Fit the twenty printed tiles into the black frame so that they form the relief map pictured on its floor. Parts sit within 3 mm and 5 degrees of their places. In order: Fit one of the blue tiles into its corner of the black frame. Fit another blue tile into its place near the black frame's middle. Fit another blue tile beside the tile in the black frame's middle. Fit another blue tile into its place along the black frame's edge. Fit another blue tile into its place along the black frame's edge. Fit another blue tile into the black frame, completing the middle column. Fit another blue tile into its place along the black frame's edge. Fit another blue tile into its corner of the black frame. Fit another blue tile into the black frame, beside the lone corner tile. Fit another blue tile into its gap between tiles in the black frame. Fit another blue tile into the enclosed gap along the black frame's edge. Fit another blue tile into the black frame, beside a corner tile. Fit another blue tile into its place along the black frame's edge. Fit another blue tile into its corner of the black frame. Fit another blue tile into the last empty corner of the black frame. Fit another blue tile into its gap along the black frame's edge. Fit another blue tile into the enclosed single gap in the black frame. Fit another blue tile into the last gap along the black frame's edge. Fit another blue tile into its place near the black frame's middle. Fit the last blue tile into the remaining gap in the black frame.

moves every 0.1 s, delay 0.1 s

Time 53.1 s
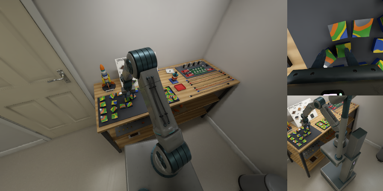C549 R467668387500600500404500473051e497549332

R494503497
R499500499500499500500
hold
hold
R501501500
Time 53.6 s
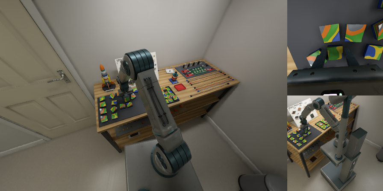C549 R463670385500600500406500465051e495550332

R501503500
R500505500500501501500
R500505500
R500505500500501500500
R500506501
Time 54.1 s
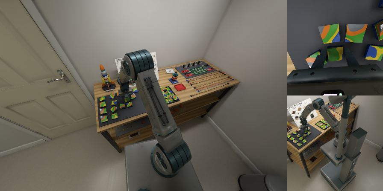C549 R463671385500600500406500466051e495550333

R500506501500501500500
R500505500
R500503500
hold
R500500500
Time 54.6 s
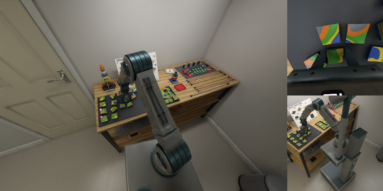C549 R463674385500600500406500467051e494552334

hold
R500500500500500500460
R500500500500500500460
R500500500500500500460
R501500500500500500490
R501499500500500500490
R500495500500500500490
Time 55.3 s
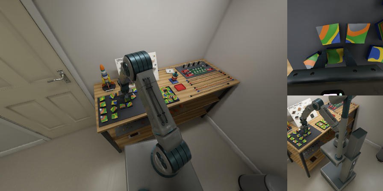C549 R463674385500600500406500467044e494552334

R500489500
R500485500
R501483500500501500500
R504483500500504500500
R509485500500509500500
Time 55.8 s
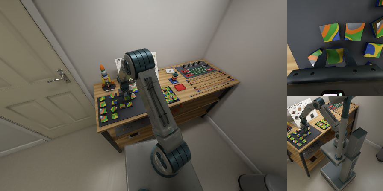C549 R463668385500600500405500468044e496549331

R518487500500519500500
R528488501500528500500
R537489500500537500500
R543491501500544500500
R546493501500546500500
